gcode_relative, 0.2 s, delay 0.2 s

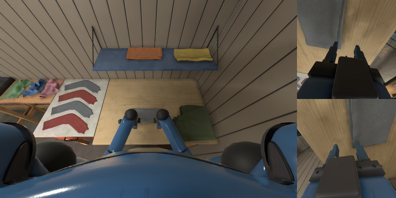R 349 -82 55, 8 1 -100, 100 0 8, 54. L 349 104 54, 8 0 -100, -100 1 -8, 54. Base. Head 0 58. Camera 97 0 829, 53 0 -85, 0 -100 0

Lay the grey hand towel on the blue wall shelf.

T1 G91 G1 X13.6 Y5.5 Z0.5 A0.0 B-1.0 C0.0 S53.7
T2 G91 G1 X13.1 Y-6.0 Z0.7 A0.1 B-1.0 C0.0 S53.8
